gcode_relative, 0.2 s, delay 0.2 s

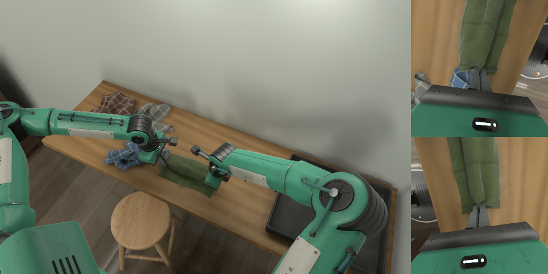R 564 -5 42, 10 22 -97, 99 7 12, 5. L 552 187 41, 13 -20 -97, -99 -10 -11, 4. Base. Camera 133 -191 927, 53 26 -80, 44 -90 0

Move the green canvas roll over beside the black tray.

T1 G91 G1 X3.8 Y-0.5 Z5.7 A-0.1 B0.7 C0.0 S0.0
T2 G91 G1 X3.0 Y0.1 Z5.9 A-0.1 B0.7 C-0.5 S5.6
